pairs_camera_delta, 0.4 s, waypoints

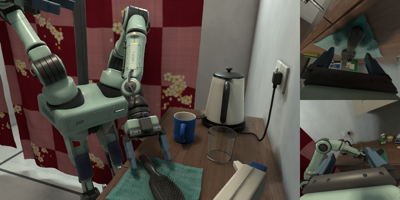R -259 -279 653, 96 28 4, -10 47 -88, 94. L 3 170 608, 26 90 -36, 92 -12 38, 94. Camera 400, 0 -95 -32

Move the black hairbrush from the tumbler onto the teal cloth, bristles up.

R: position x=+0 y=+0 z=+0 | L: position x=-8 y=-71 z=-5 rotation rx=+0.1 ry=+0.0 rz=+0.0
